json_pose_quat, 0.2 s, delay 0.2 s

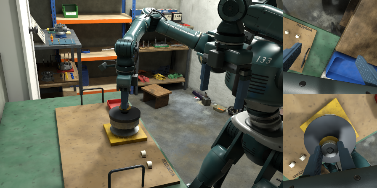R 482 -212 147, 0 0 -100, -54 -84 0, 31. L 402 166 325, 1 0 -100, 0 100 0, 110. Base. Camera 884 618 599, -45 -79 -41, -88 48 4
{"right": {"position": [0.482, -0.212, 0.147], "rotation": [0.001, -0.960, 0.281, 0.000], "gripper": 0.031}, "left": {"position": [0.402, 0.166, 0.325], "rotation": [0.004, -0.001, 1.000, 0.002], "gripper": 0.110}, "base": [0.000, 0.000, 0.000]}

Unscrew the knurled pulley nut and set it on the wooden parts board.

{"right": {"rotation": [0.001, -0.984, -0.177, 0.000], "gripper": 0.000}}
